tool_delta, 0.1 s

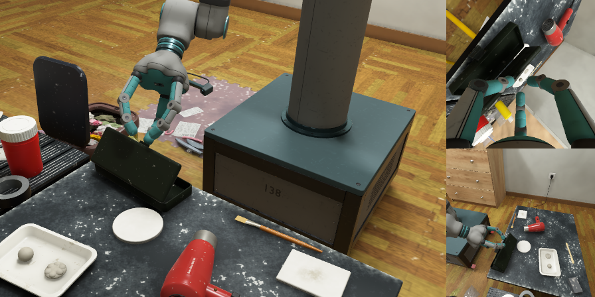R -137 496 809, -19 59 -79, -14 -81 -57, 32, tips 0 -26 179, 22 13 179, -23 13 179. Camera 622, 2 55 84, 100 -4 0

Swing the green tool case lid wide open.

R489524512501500500499t500501500i500500500m501500500
